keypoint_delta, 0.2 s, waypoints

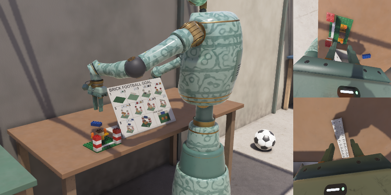R 69 643 2155, 0 100 -1, 60 0 80, 50. L -257 491 1501, 0 100 0, -70 0 72, 34. Base. Camera 692, 0 28 96, 100 1 0

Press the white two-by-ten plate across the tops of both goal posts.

R501504498500500500500500500 L500500500500501500500501500 B500500500
